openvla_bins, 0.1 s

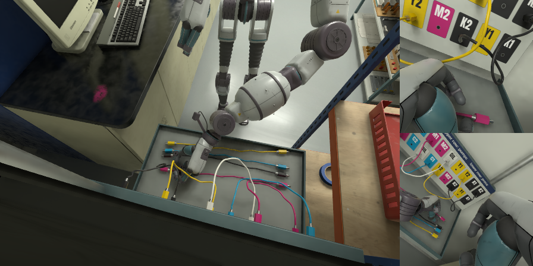R -32 -264 603, -24 44 86, -25 83 -50, 17, tips 24 32 133, 25 84 135, 8 55 93. L -97 134 753, -77 35 53, -7 -88 48, 15, tips 24 -34 133, 26 -83 135, 9 -54 93. Base. Camera 1539, -7 -46 -88

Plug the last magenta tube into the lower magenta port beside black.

128 128 128 128 128 128 36 128 128 128 128 128 128 128 128 128 126 131 130 129 139 128 20 128 127 128 128 128 128 128 128 128 128 128 128
